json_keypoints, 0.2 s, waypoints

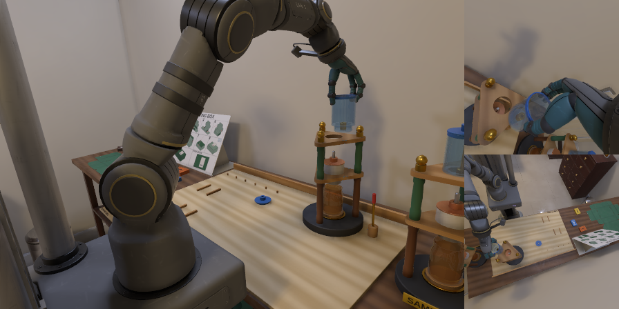R 598 -36 388, -1 0 -100, 95 -32 -1, 52, tips 13 6 105, 18 71 105, 3 71 105. Base. Camera -95 -416 492, 60 74 -30, 76 -65 -8
{"arm": {"points": [599.0, -36.3, 508.1, 563.9, -24.4, 388.3, 632.7, -47.4, 387.8], "thumb": [13.1, 5.8, 104.5], "index": [18.1, 70.8, 105.2], "middle": [3.2, 70.8, 104.9]}, "base": [0.0, 0.0, 0.000]}

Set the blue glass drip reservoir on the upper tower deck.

{"arm": {"points": [619.5, -0.9, 496.7, 591.7, 6.1, 376.6, 647.9, -7.9, 376.7], "thumb": [13.8, 20.0, 103.6], "index": [17.8, 62.4, 104.6], "middle": [3.3, 64.4, 103.9]}, "base": [0.0, 0.1, 0.000]}
